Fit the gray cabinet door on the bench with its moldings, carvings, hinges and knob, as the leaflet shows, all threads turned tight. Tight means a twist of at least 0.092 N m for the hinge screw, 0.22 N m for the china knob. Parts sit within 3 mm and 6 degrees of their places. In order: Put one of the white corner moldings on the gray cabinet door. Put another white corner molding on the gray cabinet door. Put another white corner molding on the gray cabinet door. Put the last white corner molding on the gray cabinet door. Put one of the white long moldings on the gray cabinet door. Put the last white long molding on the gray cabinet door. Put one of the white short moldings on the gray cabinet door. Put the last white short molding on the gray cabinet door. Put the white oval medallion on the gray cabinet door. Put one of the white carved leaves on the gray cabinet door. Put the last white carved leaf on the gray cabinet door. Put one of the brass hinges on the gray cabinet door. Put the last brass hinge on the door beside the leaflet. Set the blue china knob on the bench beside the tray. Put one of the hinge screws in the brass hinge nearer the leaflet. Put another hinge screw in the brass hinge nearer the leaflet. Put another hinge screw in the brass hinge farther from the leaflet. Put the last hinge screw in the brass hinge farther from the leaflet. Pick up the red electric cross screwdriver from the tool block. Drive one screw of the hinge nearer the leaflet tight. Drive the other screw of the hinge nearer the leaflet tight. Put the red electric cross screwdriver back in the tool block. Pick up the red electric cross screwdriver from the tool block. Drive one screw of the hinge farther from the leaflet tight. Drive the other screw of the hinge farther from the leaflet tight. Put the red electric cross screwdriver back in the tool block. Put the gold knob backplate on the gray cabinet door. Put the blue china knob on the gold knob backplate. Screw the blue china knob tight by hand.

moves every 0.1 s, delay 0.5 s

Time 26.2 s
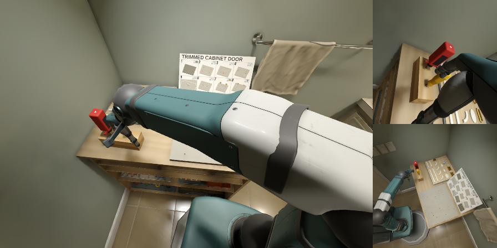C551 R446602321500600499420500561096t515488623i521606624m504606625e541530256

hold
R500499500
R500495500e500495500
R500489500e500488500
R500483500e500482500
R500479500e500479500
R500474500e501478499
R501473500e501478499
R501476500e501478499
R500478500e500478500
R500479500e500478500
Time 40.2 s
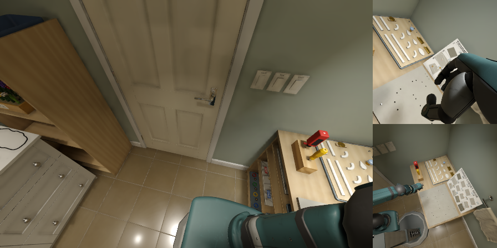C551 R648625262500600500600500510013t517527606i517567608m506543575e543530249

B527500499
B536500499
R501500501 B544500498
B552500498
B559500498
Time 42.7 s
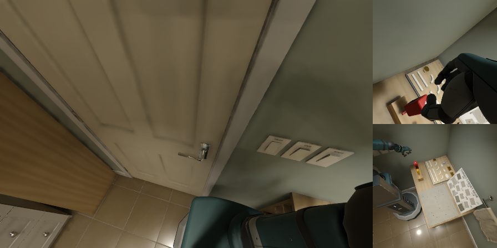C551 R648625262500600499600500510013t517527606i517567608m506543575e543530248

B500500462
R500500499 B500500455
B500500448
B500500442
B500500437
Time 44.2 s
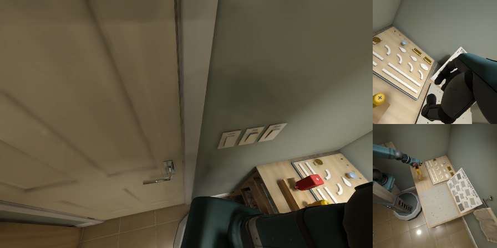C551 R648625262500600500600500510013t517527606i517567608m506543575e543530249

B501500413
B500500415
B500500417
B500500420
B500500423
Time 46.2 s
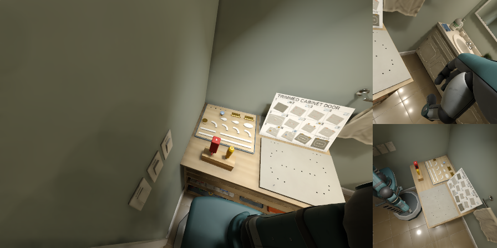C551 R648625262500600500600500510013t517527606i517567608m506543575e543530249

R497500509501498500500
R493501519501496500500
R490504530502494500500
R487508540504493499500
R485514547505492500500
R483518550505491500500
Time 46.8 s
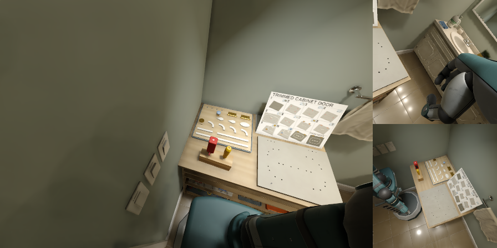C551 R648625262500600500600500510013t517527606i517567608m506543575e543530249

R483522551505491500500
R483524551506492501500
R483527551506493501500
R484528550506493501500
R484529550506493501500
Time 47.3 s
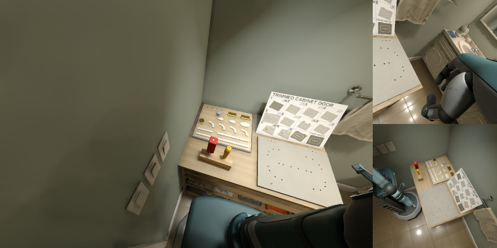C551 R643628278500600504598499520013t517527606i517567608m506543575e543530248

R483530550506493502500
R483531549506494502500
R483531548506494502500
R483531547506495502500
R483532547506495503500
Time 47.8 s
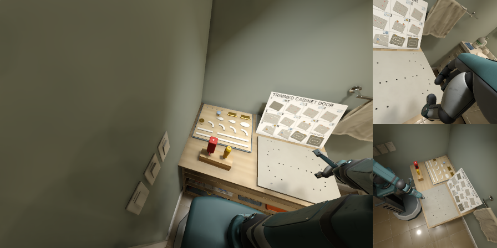C551 R635641303498599513594498534013t517527606i517567608m506543575e554530252

R484532548505495503500
R484532547505496503500
R484531547505496503500
R484531547505496503500
R484531547505497503500
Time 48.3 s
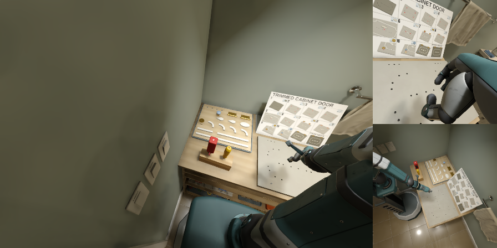C551 R626658330492597522590497544013t517527606i517567608m506543575e572536271

R484530547505497503500
R484530547505497503500
R484529548504497503500
R484527549504497503500
R484524548504498503500
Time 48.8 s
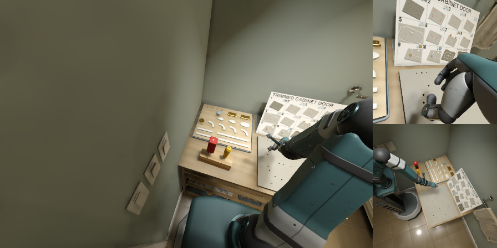C551 R619674354485595529586498551013t517527606i517567608m506543575e581548292

R485521545503498503500
R486517541502497502500
R489511534502497501500
R491507526501497500500
R495504519
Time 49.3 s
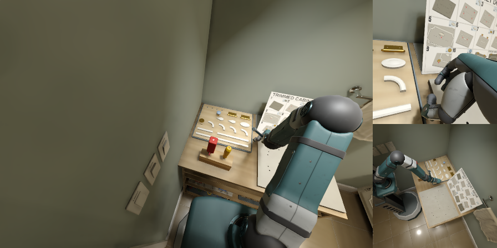C551 R611687376479592533584499555013t517527606i517567608m506543575e582561307

R495502514500498500500
R497501508
hold
hold
hold
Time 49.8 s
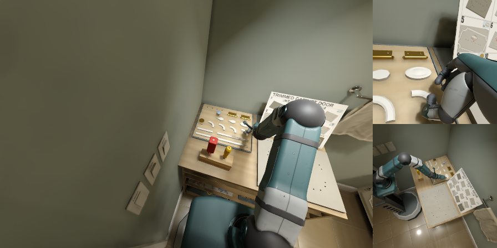C551 R604695397474590535580500559013t517527606i517567608m506543575e579574318

hold
hold
R501499500
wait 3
R501510497500501500500
R502519495
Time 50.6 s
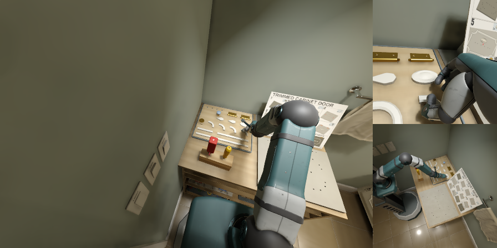C551 R604696399474590535580500560013t517527606i517567608m506543575e579575319

R502520497
R501515499
R500510499
R500505500
R500502500
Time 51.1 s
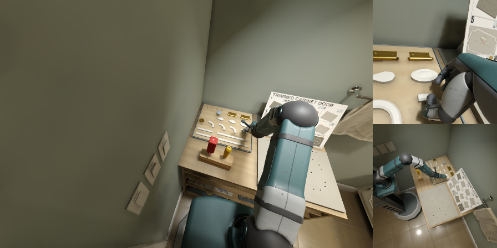C551 R604699399474590535580500560013t517527606i517567608m506543575e580577320

hold
hold
hold
Rt501505500i501495500
hold
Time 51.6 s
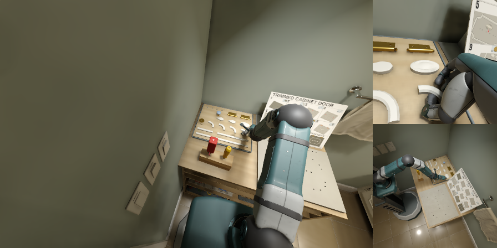C551 R604704398474590535580500560013t517527606i517567608m506543575e580581321

Ri500495500
Ri500495500
Rt500501500i500495500
Rt500502500i501495500
Rt500503500i501495500
Rt500500499i500499499
Rt500502498i500497498m500500498
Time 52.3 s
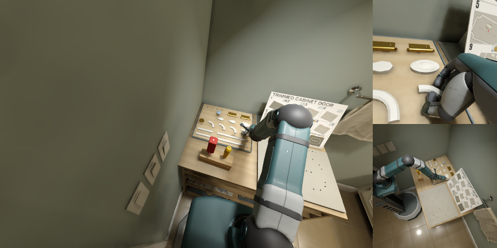C551 R604704398474590535580500560005t518532607i518562608m506543575e580581321

Rt500504497i500496497m500500497
Rm500500497
Rt500505497i501494497m500500497
Rt500503498i501496498m500500497
Rt500502499m500500497
Rm500500497
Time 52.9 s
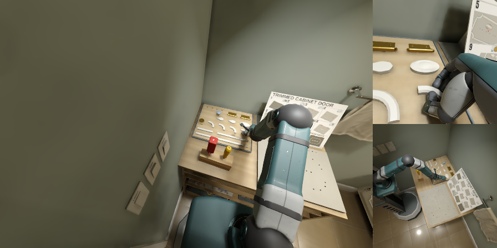C551 R604704398474590535580500560003t518533606i518558608m506543573e580581321

R500498500
R500495500m500501498
R500491500
R500487500
R502484495499499499500
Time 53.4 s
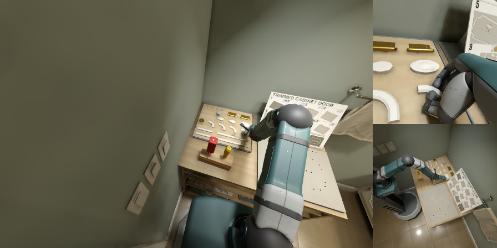C551 R604704398474590535580500560002t518533607i519558608m506543568e580581321

R505484485497498497500
R508486473496497495500
R512489461495497494500
R514492453494498494500
R515494450494498495500t500503498
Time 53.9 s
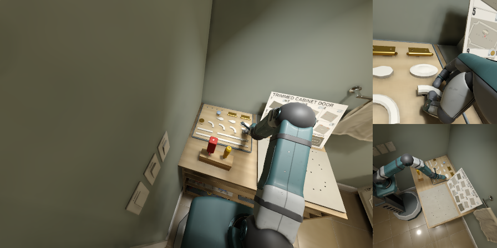C551 R604700398474590535580500560003t518533607i519558608m506544566e580578320

R516496449494499495500
R517497448494500495500t500504498i501495498m500500498
R517498448494501496500i501494497
R517499449494501496500t500505497m500500497
R517499448494502496500t500506497
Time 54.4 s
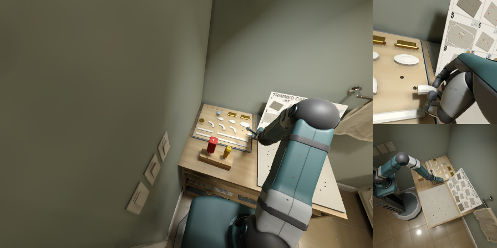C551 R611694377482595525577498564003t518533607i519558608m506544566e583566310

R517501448494502497500
R516502451494503497500
R515503456494502497500
R513504463495502498500
R510506470496502498500
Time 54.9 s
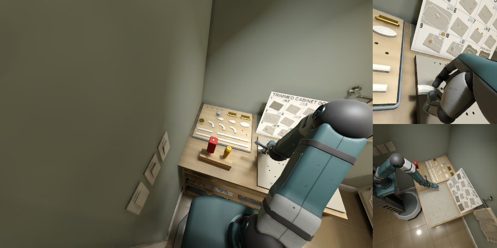C551 R618693353489598517578498563003t518533607i519558608m506544564e587559302

R508508478497502499500t500505497m500501500
R505511486t500503498i500496498
R503511493499501500500t500502499m500500502
R502511497
R501509499m500499503
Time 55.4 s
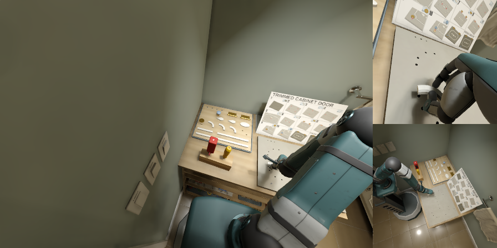C551 R626695329495600508580500560003t518533607i519558608m506544563e595556292

R501507500i501497498
R500505500
hold
Rt500503498i500496498
Ri500495498m500500499
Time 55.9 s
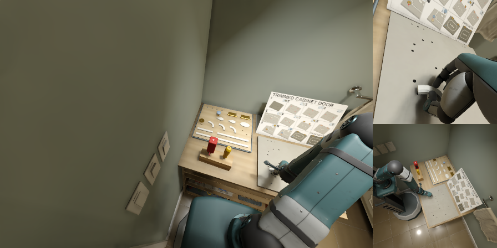C551 R627700325495600506581501558003t518533607i518558608m506545565e598560293

Rt500504498
Rt500505497i501494497m500501498
R500499500t500506497i501493497m500501498
R499498500t500505497i501494497
R498499499t500503498i501496498
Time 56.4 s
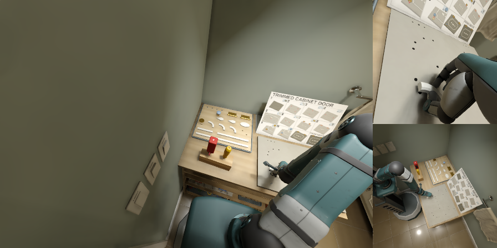C551 R627701325495600506581500558003t518533607i518558608m506544566e599562294

R497500498t500502499m500499501
R498503499i501496499m500499502
R499504500
R500504500m500500502
hold
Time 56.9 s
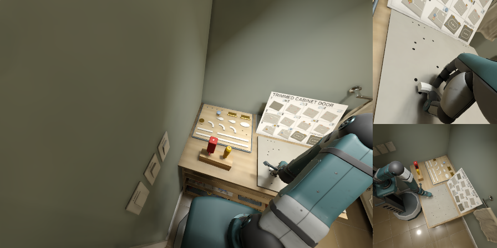C551 R627701325495600506581500558003t518533607i518558608m506545564e599561293

hold
hold
Rt500501499i500498499
Rt500500499i500499500
Rt500498500i500502500
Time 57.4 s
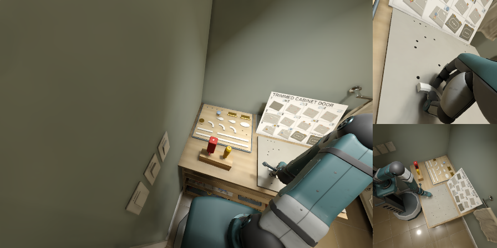C551 R626702324495600506581501558003t518533607i519557609m506544566e600562294

Rt500495500i500505500
Rt499491501i499511499m500500502
Rt499495500m500499505
Ri499505499m500500505
Rm500500505
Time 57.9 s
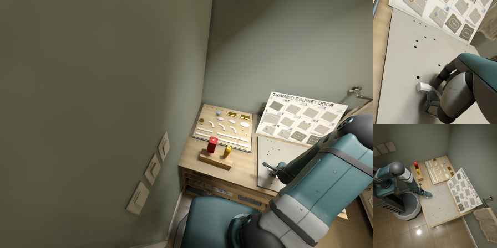C551 R626702324495600506581500558003t518532606i519558609m506544566e600562294

hold
R500499500
R500496500m500500501
R500492500
R500487500
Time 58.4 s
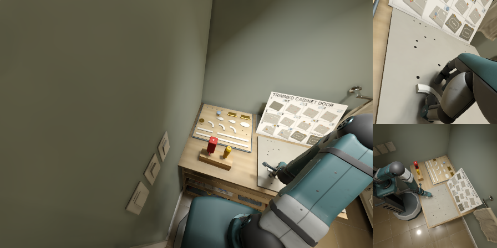C551 R626702324495600506581500558015t517526607i518568608m506544571e600562294

R500482500
R499484500
R500491500
R500498500
hold
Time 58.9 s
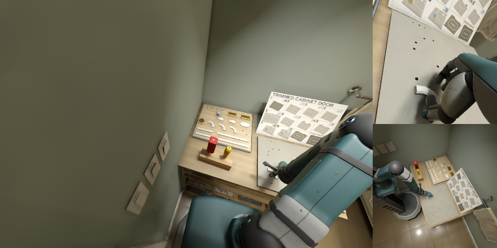C551 R626699324495600506581500558015t517526607i518568608m506544574e598560292

hold
R498493502501500500500t500502499i500499499
R496486506502501500500t500505498i500496498m500500498
R488486517504500502500t500502499i500498499m500499500
R479491529506499503500t500504499i500496499m500500498
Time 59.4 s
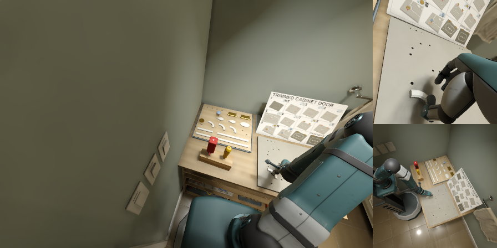C551 R626695324495600506581501558015t517526607i518568608m506544574e595556290

R473495540506497503500t501507498i501494498m500500497
R469497544506495504500t500499501i500500501m500500501
R468499545506495504500i499503502m500500502
R468500545506495504500
R467501546505495504500m500500501
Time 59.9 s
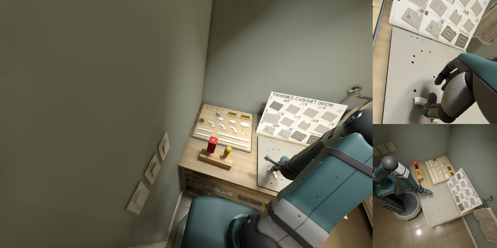C551 R623690329494599510581499558010t517529605i518565606m506543573e592553290

R466502546505495504500m500500501
R466502546505495504500t500499500
R467502546505495504500
R467503546504496504500
R467504546504496504500
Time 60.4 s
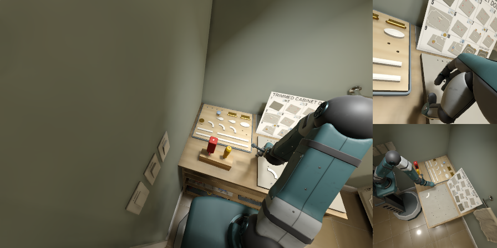C551 R608689352486597519576498565011t517529606i517566608m506543573e583554299

R468504545504496504500
R468505545503496504500
R468506545503497504500
R468506544503497504500
R471506540502497504500
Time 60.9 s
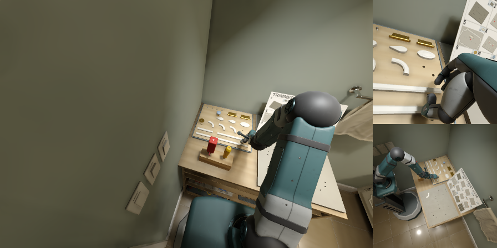C551 R589691378476594525570499571012t517528606i517566608m506543574e572561312

R475505535502497503500
R480504528
R485504521501497501500
R489504515
R492502512501498500500
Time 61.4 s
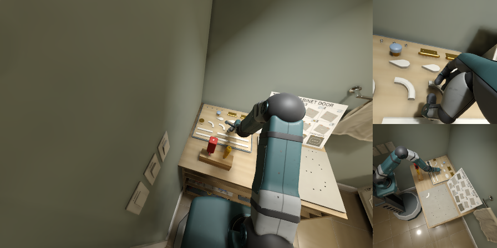C551 R573694401468591527566500575012t517528606i517566608m506543574e564571321

R495501506
hold
R500500500
hold
R501502500
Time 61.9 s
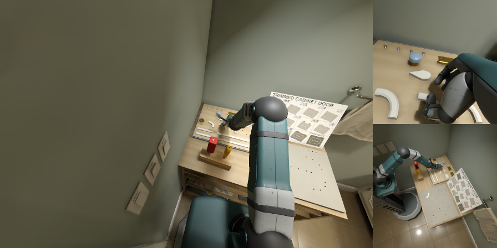C551 R565696412465590527563500578012t517528606i517566608m506543574e561576324

R501509499
R502517498
R501519499
R501515500
R500510499
R501505499
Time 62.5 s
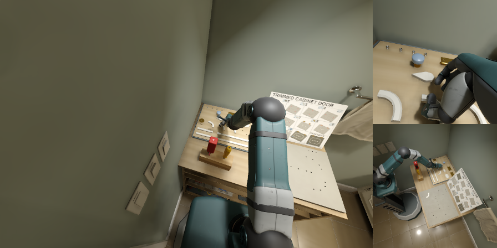C551 R565697413466590528562500578012t517528606i517566608m506543574e560578326

R500502500
hold
R500500500
hold
Rt500505500i500495500
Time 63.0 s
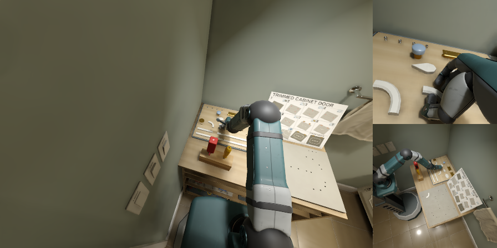C551 R565704412466590528562500578012t517528606i517566608m506543574e561583328

hold
Ri501495500
Ri501495500
Rt500501500i500495500
Rt500502500i500495500
Rt500499500i500499499
Rt501501499i501498498m500500498
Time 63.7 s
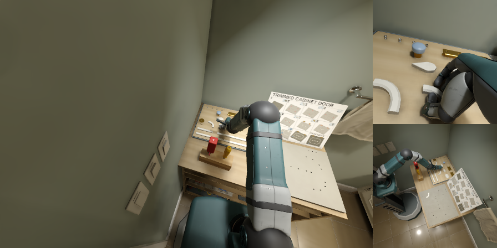C551 R565704412466590528562500578007t517531606i518563608m506543574e561584328

Rt501503498i501496497m500500497
Rt501504498m500500497
Rt500505498i500495498m500500497
Rm500500497
Rm500500497
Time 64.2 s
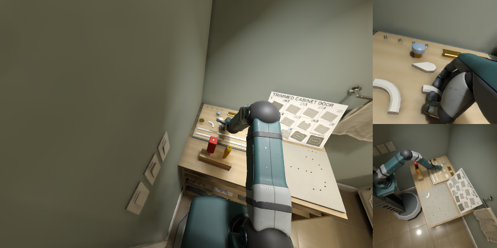C551 R565704412466590528562500578003t517532607i518558608m506543574e561584328

Rm500500497
R500497500
R501493500499500500500t500505497m500500497
R501488500
R502484499i501494497m500500497
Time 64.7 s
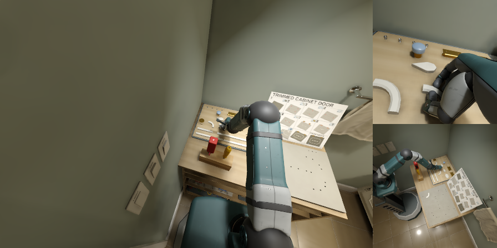C551 R565704412466590528562500578002t518533607i518558608m506543569e561584328

R510484493500502500500
R520487486500504500500
R533490478500506500500m500501499
R541492472500508500500
R545495469500509500500
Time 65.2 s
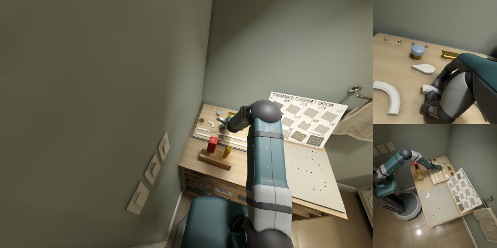C551 R565702412466590527562501578002t518533606i518558608m506543565e561581327

R546496468500510500500m500501500
R547497468500510500500
R547498468499510500500
R548499468499510500500
R548500468500511500500
